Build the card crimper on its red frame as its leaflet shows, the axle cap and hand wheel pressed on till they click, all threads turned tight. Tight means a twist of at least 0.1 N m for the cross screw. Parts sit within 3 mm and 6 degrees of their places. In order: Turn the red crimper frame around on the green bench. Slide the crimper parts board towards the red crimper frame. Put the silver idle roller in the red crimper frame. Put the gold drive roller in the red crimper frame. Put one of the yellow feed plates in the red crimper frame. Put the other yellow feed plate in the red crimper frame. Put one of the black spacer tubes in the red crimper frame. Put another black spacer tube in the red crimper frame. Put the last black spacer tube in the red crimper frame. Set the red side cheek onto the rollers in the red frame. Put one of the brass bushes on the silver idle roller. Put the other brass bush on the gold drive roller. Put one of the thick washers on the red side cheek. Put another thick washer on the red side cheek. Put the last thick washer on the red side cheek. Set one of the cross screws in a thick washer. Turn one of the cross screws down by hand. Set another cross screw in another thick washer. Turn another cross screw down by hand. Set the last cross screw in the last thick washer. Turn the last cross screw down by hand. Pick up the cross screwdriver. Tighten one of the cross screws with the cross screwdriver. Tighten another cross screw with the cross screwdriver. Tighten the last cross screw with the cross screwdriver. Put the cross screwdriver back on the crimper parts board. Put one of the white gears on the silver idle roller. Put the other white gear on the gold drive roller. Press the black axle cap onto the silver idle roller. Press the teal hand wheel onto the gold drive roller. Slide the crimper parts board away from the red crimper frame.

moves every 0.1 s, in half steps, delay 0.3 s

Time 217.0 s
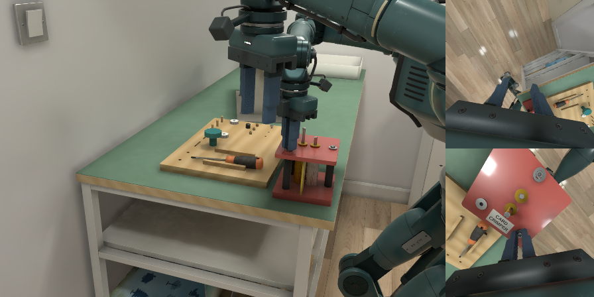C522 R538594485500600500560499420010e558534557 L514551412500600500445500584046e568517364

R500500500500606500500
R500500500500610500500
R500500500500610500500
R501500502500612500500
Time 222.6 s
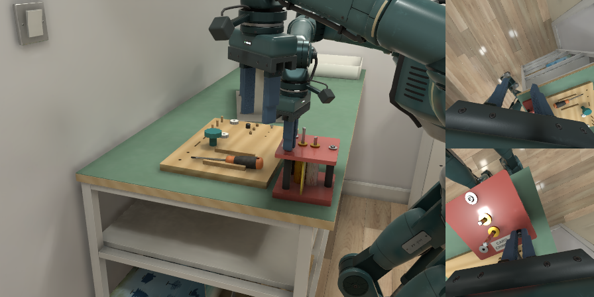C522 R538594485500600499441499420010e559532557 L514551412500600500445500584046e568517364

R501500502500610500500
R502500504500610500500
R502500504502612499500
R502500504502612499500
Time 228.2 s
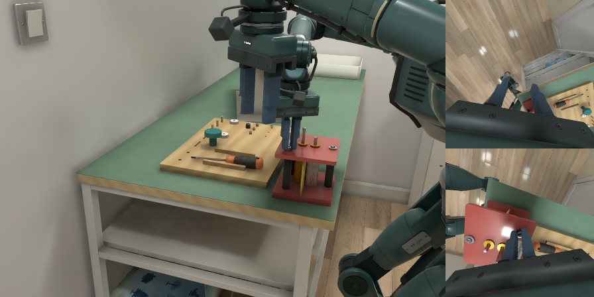C522 R538593485500600499401500490010e559530557 L514551412500600500445500584046e568517364

R502502504500612500500
R502502504500612500500e504482498
R502502504501610497500
R502502504501610497500
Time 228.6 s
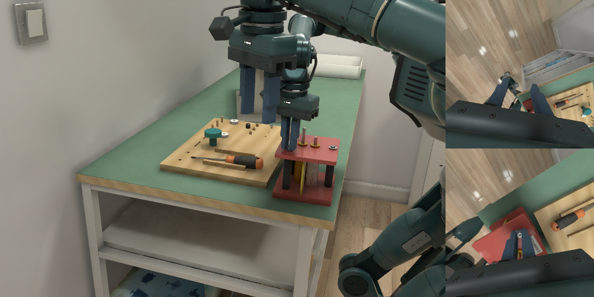C522 R538593485500600500425500566010e559527556 L514551412500600500445500584046e568517364

R503500501502610499500
R503500501502612499500
R503500501502612499500
R503500503502610499500
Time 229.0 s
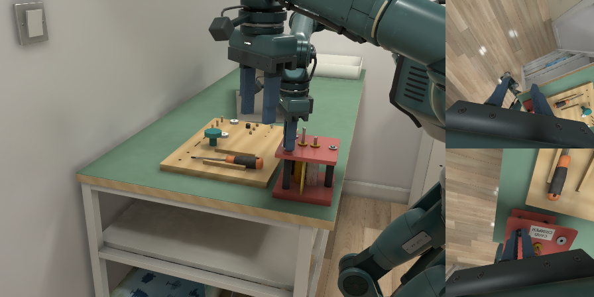C522 R538593485500600499499501600010e560524556 L514551412500600500445500584046e568517364

R501500502500610500500e506476493
R501500502500596500510
R501500502502520499505
R501500502500436500500
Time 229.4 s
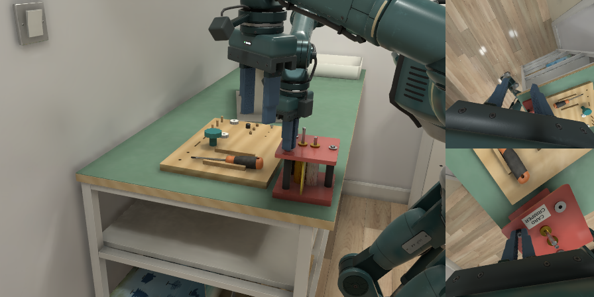C522 R538594485500600499573501568010e560521555 L514551412500600500445500584046e568517364

R500500500500396500500
R500500500500388500500
R501500497500388500500
R500500500500390500500
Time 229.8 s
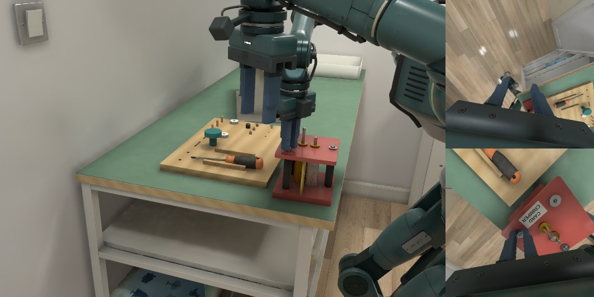C522 R538594486500600499570501571015e561519554 L514551412500600500445500584046e568517364

R500500500500390500500
R500500500500390500500
R500500500498390501500e498508501
R500500500500388500500
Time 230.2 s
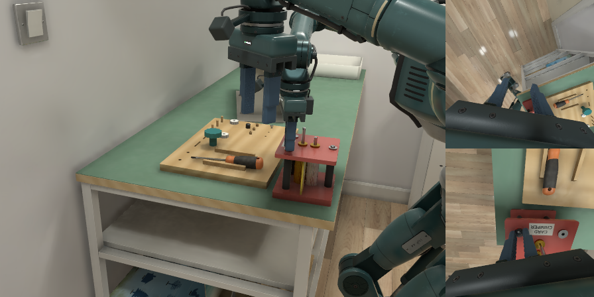C522 R538593485500600500495500600015e560524556 L514551412500600500445500584046e568517364

R500500500500388500500
R500500500499388498500
R500500500500390500500
R500500500500390500500
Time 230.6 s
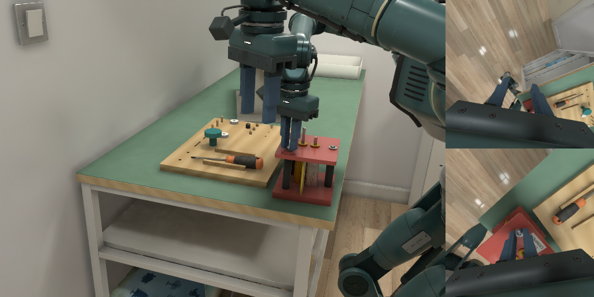C522 R539594485500600500422500563015e559526556 L514551412500600500445500584046e568517364

R500500500500390500500
R500500500498388501500
R500502500500390500500
R500500500500390500500
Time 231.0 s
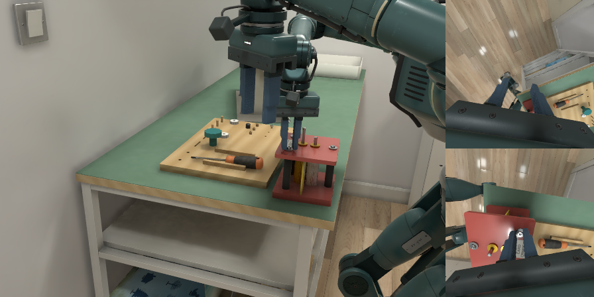C522 R539593485500600500401500485015e559529557 L514551412500600500445500584046e568517364

R499500498500388500500
R500500500500390500500e500502500
R500500500500390500500
R500500500500390500500
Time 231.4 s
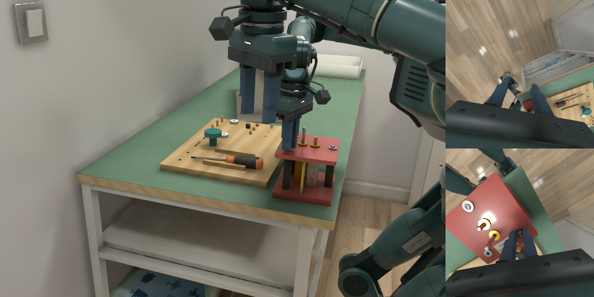C522 R538594485500600499444499417015e559532557 L514551412500600500445500584046e568517364

R500500500500390500500
R500500500500396500500
R500500500500434500500
hold
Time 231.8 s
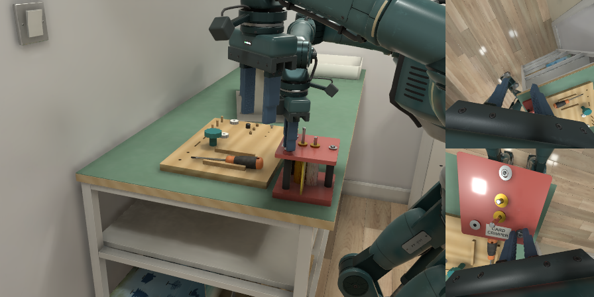C522 R539594485500600499524499403015e559534558 L514551412500600500445500584046e568517364

hold
hold
R500500500500546500486
R500500500500592500500
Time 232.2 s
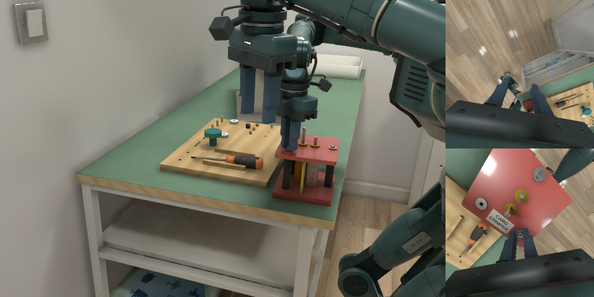C522 R538594485500600499560499420015e558535558 L514551412500600500445500584046e568517364

R500500500500610500500
R500500500500612500500e501486497
R500500500500612500500
R501500502500610500500
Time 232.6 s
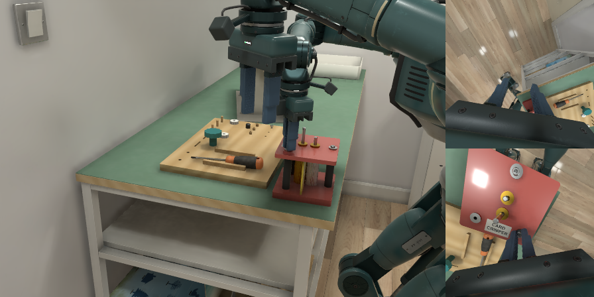C522 R539594485500600499520499402010e559534558 L514551412500600500445500584046e568517364

R501500502502610499500
R501500502502612499500
R501500502500612500500
R501500502500610500500e502484499
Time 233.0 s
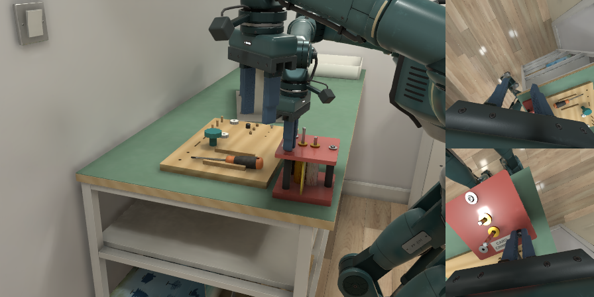C522 R538594485500600499441499419010e559532557 L514551412500600500445500584046e568517364

R501500502500612500500
R502500504502610499500
R502500504502610499500
R502500504501612497500
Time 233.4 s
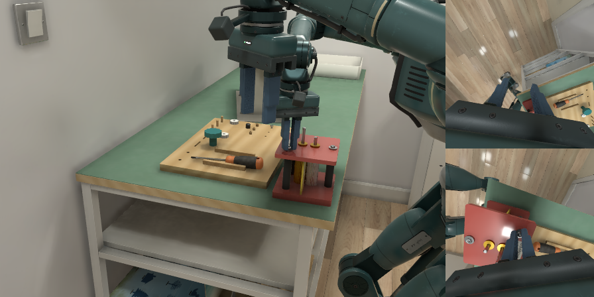C522 R538594485500600499401500489010e559530557 L514551412500600500445500584046e568517364

R502500504499612498500
R502500504502610499500e503482497
R502500504502610499500
R503500503502612499500
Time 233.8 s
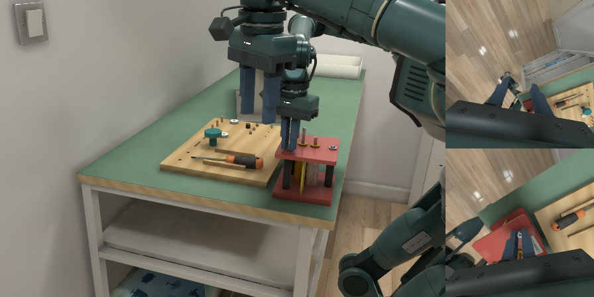C522 R538594485500600499425501567010e559528557 L514551412500600500445500584046e568517364

R503500503502612499500
R503500503502612499500
R503500503501610497500e504480494
R503500501501610497500
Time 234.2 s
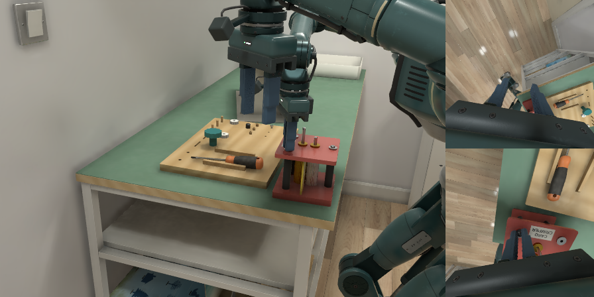C522 R538594485499600499499501600010e560524556 L514551412500600500445500584046e568517364

R503500501502612499500
R503500501502596499510
R503500501502518499505
R501500502500436500500
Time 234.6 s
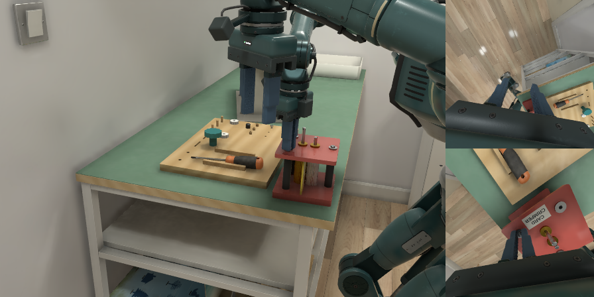C522 R538594485500600499573501568010e560521555 L514551412500600500445500584046e568517364

R500500500500398500500
R500500500500388500500
R499500498500388500500
R500500500500390500500
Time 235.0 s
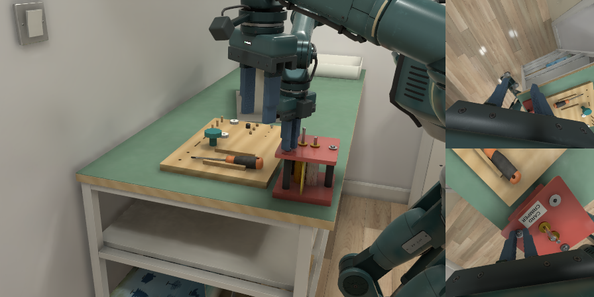C522 R539594486500600500570500571015e561520555 L514551412500600500445500584046e568517364

R500500500500390500500
R500500500499388498500
R500500500497388499500e499510503
R500500500498390501500
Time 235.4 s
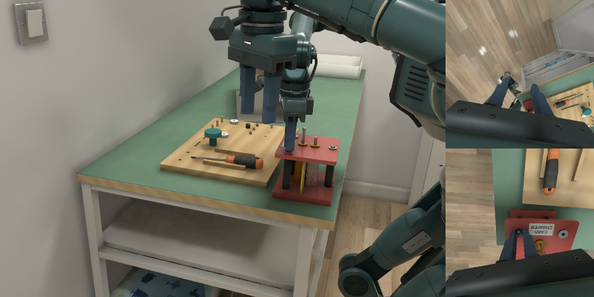C522 R539594485500600500495500600015e560524556 L514551412500600500445500584046e568517364

R500498500501390502500
R500500500500390500500
R500500500500390500500
R498500501500390500500
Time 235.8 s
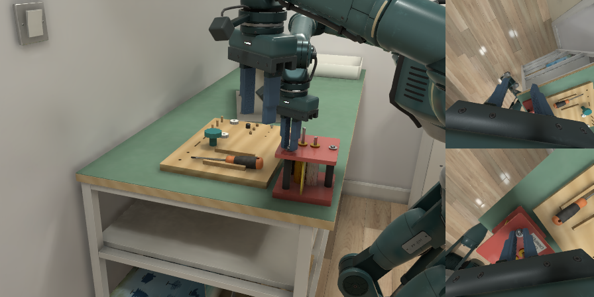C522 R539594485500600499422500563015e559527557 L514551412500600500445500584046e568517364

R499500498500388500500
R500500500500388500500
R500500500500390500500
R500500500500390500500
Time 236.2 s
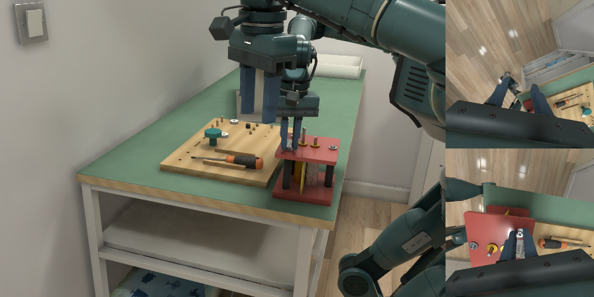C522 R538593485500600500401500485015e559530557 L514551412500600500445500584046e568517364

R500500500500390500500e499502498
R500500500500388500500
R500500500500388500500
R500502500500390500500
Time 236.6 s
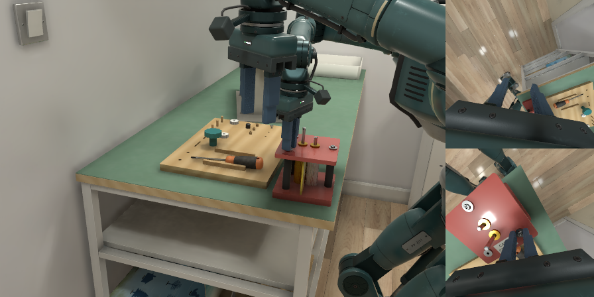C522 R538594485500600500444500417015e559532557 L514551412500600500445500584046e568517364

R500500500500390500500
R502500499500404500485
R502500499500480500500
R500500500500564500500
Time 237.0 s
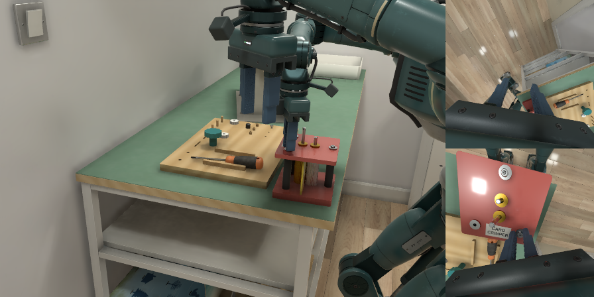C522 R538594485500600499523500403015e559534558 L514551412500600500445500584046e568517364

R500500500500604500500
R500500500500612500500e501484497
R500500500499612498500
R500500500499610498500
